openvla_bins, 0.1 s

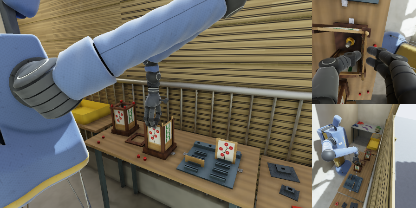R -11 110 971, 1 96 27, -52 23 -82, 12, tips 0 -18 176, 15 16 178, -15 16 178. Base. Camera 595, -4 -95 -31

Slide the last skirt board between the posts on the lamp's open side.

128 128 128 128 128 128 29 128 128 128 128 128 128 128 128 128 128 128 128
